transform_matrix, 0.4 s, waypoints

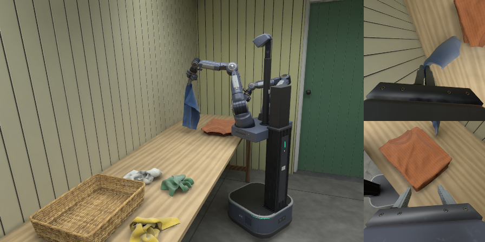R 431 -188 1008, 17 57 -81, 99 -10 14, 69. L 584 315 1277, 53 0 -85, -85 0 -53, 3. Base. Camera -1361 1711 1612, 80 -53 -28, -57 -82 -5
right matrix: -0.002 0.985 0.172 0.431 0.819 -0.097 0.565 -0.188 0.574 0.142 -0.807 1.008; gripper: 0.069
left matrix: -0.004 -0.850 0.527 0.584 -1.000 0.004 -0.001 0.315 -0.002 -0.527 -0.850 1.277; gripper: 0.003
base: 0.000 0.000 0.000

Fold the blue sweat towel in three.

right matrix: -0.002 0.985 0.172 0.431 0.819 -0.097 0.565 -0.190 0.574 0.142 -0.807 1.008; gripper: 0.070
left matrix: -0.004 -0.849 0.528 0.585 -1.000 0.004 -0.001 0.313 -0.001 -0.528 -0.849 1.277; gripper: 0.000
base: 0.000 0.002 0.004
